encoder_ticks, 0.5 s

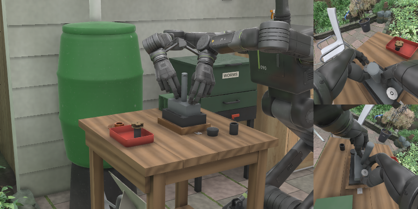R joints 100 33 -87 80 121 -64 -19, 533 -51 120, -32 14 -94, 40 91 0, 29, tips 15 25 125, 23 69 125, 7 69 125, -10 40 66, -22 39 60. L joints 115 13 -104 101 71 -103 158, 531 45 120, 31 -14 -94, -40 -92 0, 29, tips 15 -25 125, 23 -68 126, 6 -69 125, -10 -40 66, -22 -39 59. Torso joints 184. Base. Camera 1423 1340 519, -48 -84 -26, -87 50 1
3190,2425,1054,2958,3422,1315,1836,29,15,25,125,23,69,125,7,69,125,-10,40,66,-22,39,60,3362,2192,867,3201,2856,876,3849,29,15,-25,125,23,-68,126,6,-69,125,-10,-40,66,-22,-39,59,184,0,0,2048

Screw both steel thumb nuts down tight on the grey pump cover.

3195,2435,1048,2978,3408,1334,1866,19,15,28,124,23,60,125,7,66,125,-10,41,65,-21,39,59,3364,2202,866,3216,2845,889,3829,6,15,-31,124,24,-61,125,6,-64,125,-10,-40,66,-22,-39,59,184,0,0,2048
